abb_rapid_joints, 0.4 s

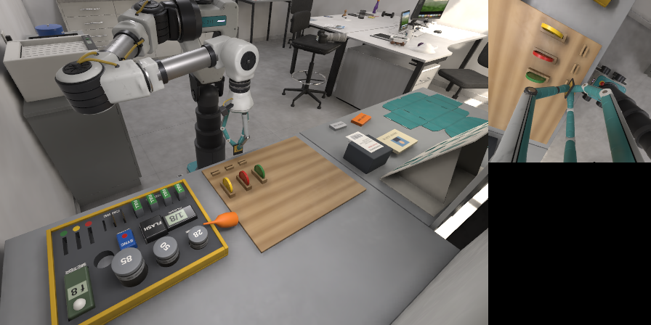R joints 82 42 -81 138 85 -97 -82, 411 -75 98, 0 1 -100, -100 4 0, 0, tips 0 -6 199, 3 5 199, -4 4 199. Torso joints 317. Base. Camera 979 -418 598, -63 41 -65, 51 86 5
MoveAbsJ [82.1,42.0,-81.2,138.3,84.7,-96.7,-82.4], vmax, fine, tool0;
g_MoveTo 0.0;
Set_thumb [0.0,-5.5,199.0];
Set_index [3.1,4.6,199.0];
Set_middle [-4.0,4.5,199.1];
Set_torso [316.6];
Set_base [0.0,0.0,0.0];

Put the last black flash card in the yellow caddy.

MoveAbsJ [83.4,60.5,-76.7,138.2,89.8,-96.7,-75.9], vmax, fine, tool0;
g_MoveTo 57.2;
Set_thumb [0.0,28.2,182.8];
Set_index [-32.9,-21.3,175.0];
Set_middle [32.0,-20.4,175.1];
Set_torso [317.8];
Set_base [0.0,-0.1,0.0];
